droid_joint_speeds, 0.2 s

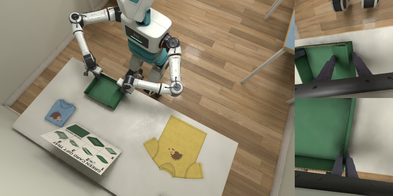R joints 97 36 -106 98 -87 78 52, 471 -165 27, 0 -1 -100, 16 -99 1, 9. L joints 80 42 -84 108 -92 72 -106, 447 77 50, 6 -35 -94, -15 92 -35, 56. Torso joints 280. Base. Camera 748 524 1196, -30 -20 -93, -60 80 3

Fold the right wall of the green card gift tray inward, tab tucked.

[0.00, 0.00, 0.00, -0.01, 0.00, 0.00, 0.00, 1.00, 0.07, -0.19, -0.11, -0.09, -0.09, 0.21, 0.13, 0.62, 0.000, 0.000, 0.000, 0.00]
